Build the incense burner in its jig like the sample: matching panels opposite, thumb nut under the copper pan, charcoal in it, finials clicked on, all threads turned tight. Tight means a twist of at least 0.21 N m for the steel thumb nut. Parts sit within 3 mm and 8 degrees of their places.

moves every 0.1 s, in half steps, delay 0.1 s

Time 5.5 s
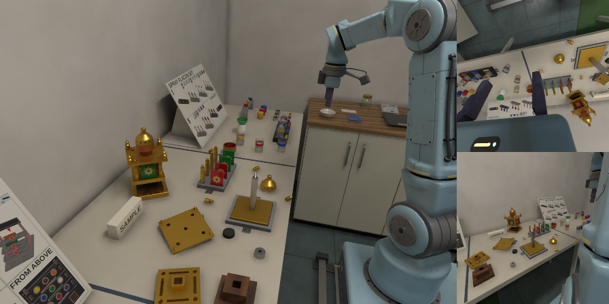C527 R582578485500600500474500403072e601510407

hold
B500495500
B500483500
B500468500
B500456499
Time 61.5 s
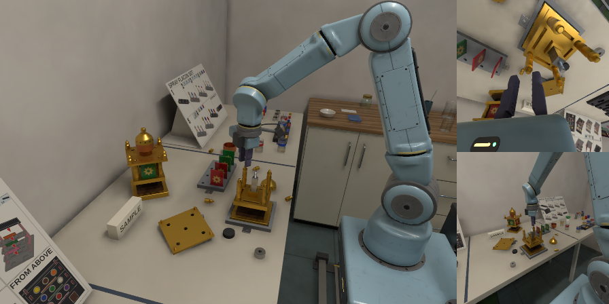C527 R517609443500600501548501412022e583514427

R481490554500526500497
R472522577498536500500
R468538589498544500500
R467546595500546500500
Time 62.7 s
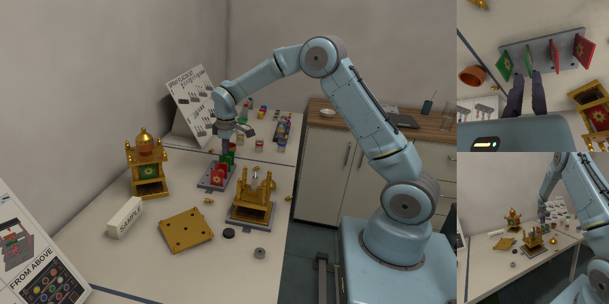C527 R502625488500600500474500403014e562534449

R498502500
hold
hold
R500510500
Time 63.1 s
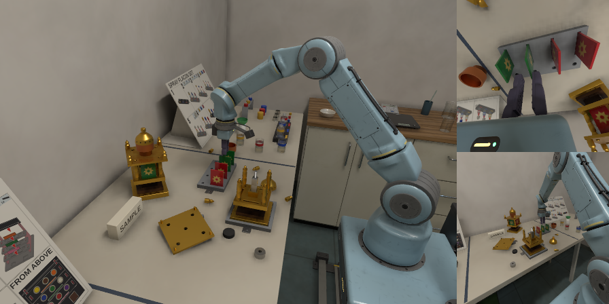C527 R501626488500600500474500404014e561535450

R500520500
R500532500
R500538500500500502496
R502534500
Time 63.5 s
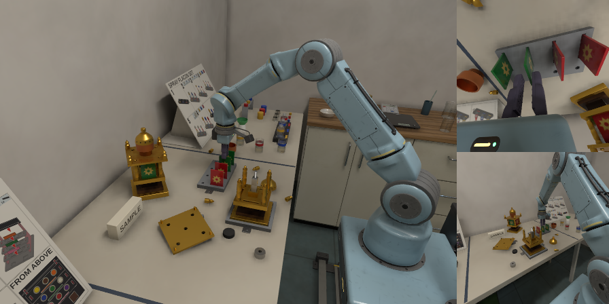C527 R501631488500600500474500404014e560536451

R502522502
R501512504
hold
R500500502
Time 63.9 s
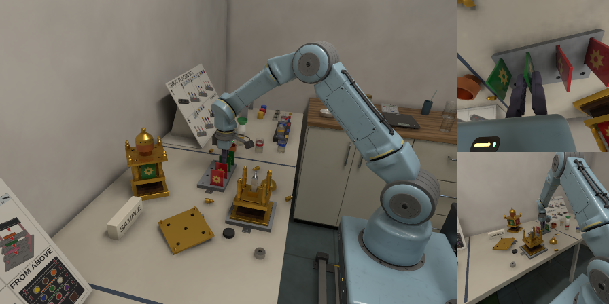C527 R502635489500600500474500404010e559538452

R500498502500500500489
R500500500
hold
hold
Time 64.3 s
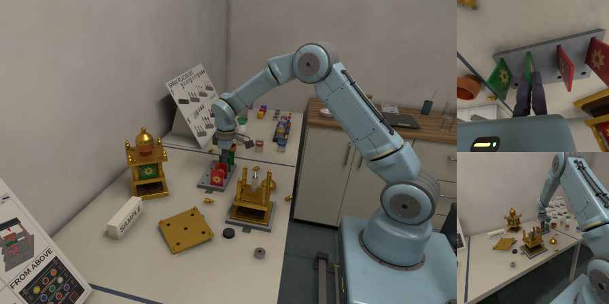C527 R502635489500600500474500404003e559538453

hold
hold
hold
hold
R500494500
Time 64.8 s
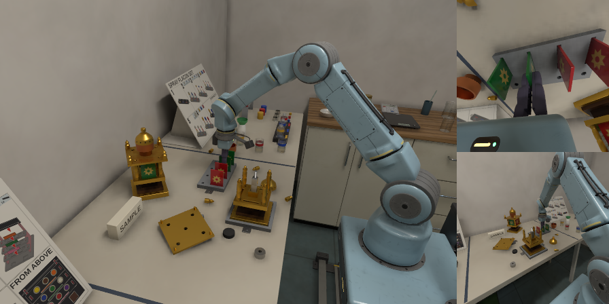C527 R502635489500600500474500404003e559538452

R500488498
R500472498
R501454496
R503434490
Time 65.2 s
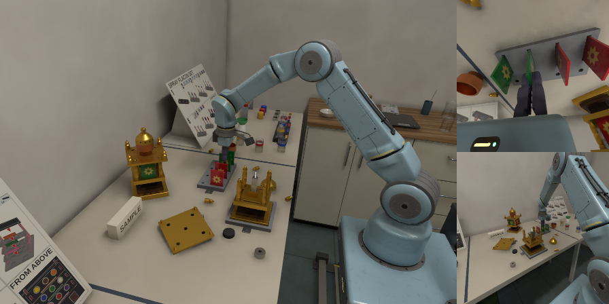C527 R502631489499600500474500404003e560537452

R508420485
R511408477
R514400472
R516396470500500498500
